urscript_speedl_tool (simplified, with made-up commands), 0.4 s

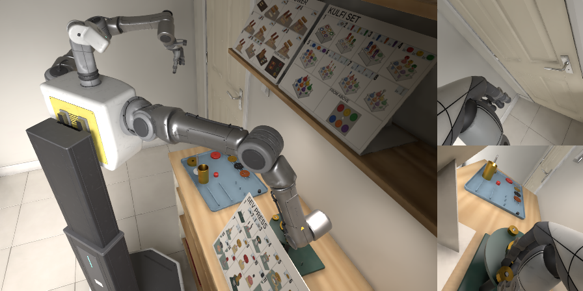R 279 965 724, 0 100 0, -17 0 99, 19, tips 15 31 135, 25 67 136, 7 65 135, -11 46 60. L -205 595 1514, 0 100 0, -16 0 -99, 104, tips 9 10 133, 25 -112 135, 6 -113 135, -11 -113 131. Base. Camera 1083, 0 59 81, 100 -1 0

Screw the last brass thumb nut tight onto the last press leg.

right: speedl(in_tool([0.003, 0.002, -0.003, -0.01, -0.02, -0.89]), a=5)
right: rq_move(200)
right: set_thumb([-0.001, -0.006, 0.001])
right: set_index([0.001, 0.006, 0.001])
right: set_middle([0.000, 0.006, -0.003])
right: set_ring([0.000, 0.000, 0.000])
left: speedl(in_tool([0.000, 0.000, 0.000, 0.00, 0.00, 0.00]), a=5)
left: rq_move(0)
left: set_thumb([0.000, 0.000, 0.000])
left: set_index([0.000, 0.000, 0.000])
left: set_middle([0.000, 0.000, 0.000])
left: set_ring([0.000, 0.000, 0.000])
set_base([0.000, 0.000, 0.000])
